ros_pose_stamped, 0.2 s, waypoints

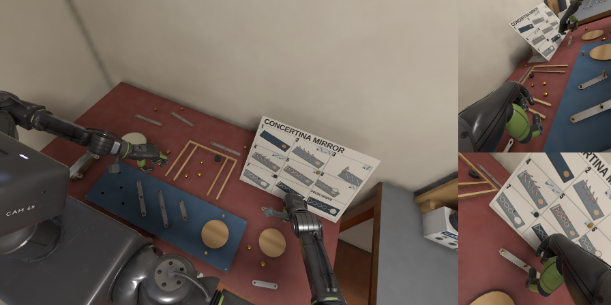R 414 -428 51, -1 1 -100, 99 17 -1, 14, tips 17 27 106, 18 67 108, 7 43 74, -10 40 66, -22 39 60. L 346 81 90, -1 -21 -98, -75 65 -13, 10, tips 18 -29 106, 18 -65 108, 6 -44 74, -10 -42 64, -22 -40 58. Base. Camera 77 -300 838, 52 18 -84, 41 -91 6
right_pose: {position: {x: 0.4142, y: -0.4275, z: 0.0512}, orientation: {x: -0.644, y: -0.765, z: -0.001, w: 0.009}}
right_gripper: {position: 0.0138}
right_thumb: {thumb_x: 0.0172, thumb_y: 0.0266, thumb_z: 0.1064}
right_index: {index_x: 0.0175, index_y: 0.0673, index_z: 0.1079}
right_middle: {middle_x: 0.0066, middle_y: 0.0435, middle_z: 0.0740}
right_ring: {ring_x: -0.0098, ring_y: 0.0400, ring_z: 0.0663}
right_little: {little_x: -0.0217, little_y: 0.0387, little_z: 0.0597}
left_pose: {position: {x: 0.3465, y: 0.0809, z: 0.0895}, orientation: {x: 0.405, y: -0.908, z: 0.096, w: 0.050}}
left_gripper: {position: 0.0102}
left_thumb: {thumb_x: 0.0177, thumb_y: -0.0291, thumb_z: 0.1064}
left_index: {index_x: 0.0177, index_y: -0.0650, index_z: 0.1082}
left_middle: {middle_x: 0.0061, middle_y: -0.0436, middle_z: 0.0741}
left_ring: {ring_x: -0.0096, ring_y: -0.0415, ring_z: 0.0644}
left_little: {little_x: -0.0220, little_y: -0.0402, little_z: 0.0582}
base: {forward: 0.0000, left: 0.0000, turn_left: 0.000}

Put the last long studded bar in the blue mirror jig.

right_pose: {position: {x: 0.4160, y: -0.4294, z: 0.0291}, orientation: {x: -0.655, y: -0.756, z: -0.001, w: 0.006}}
right_gripper: {position: 0.0134}
right_thumb: {thumb_x: 0.0172, thumb_y: 0.0267, thumb_z: 0.1064}
right_index: {index_x: 0.0176, index_y: 0.0673, index_z: 0.1079}
right_middle: {middle_x: 0.0066, middle_y: 0.0435, middle_z: 0.0741}
right_ring: {ring_x: -0.0099, ring_y: 0.0400, ring_z: 0.0663}
right_little: {little_x: -0.0211, little_y: 0.0394, little_z: 0.0589}
left_pose: {position: {x: 0.3631, y: 0.1316, z: 0.0938}, orientation: {x: 0.417, y: -0.905, z: 0.079, w: 0.039}}
left_gripper: {position: 0.0105}
left_thumb: {thumb_x: 0.0178, thumb_y: -0.0290, thumb_z: 0.1064}
left_index: {index_x: 0.0169, index_y: -0.0655, index_z: 0.1081}
left_middle: {middle_x: 0.0061, middle_y: -0.0437, middle_z: 0.0743}
left_ring: {ring_x: -0.0096, ring_y: -0.0405, ring_z: 0.0654}
left_little: {little_x: -0.0210, little_y: -0.0392, little_z: 0.0592}
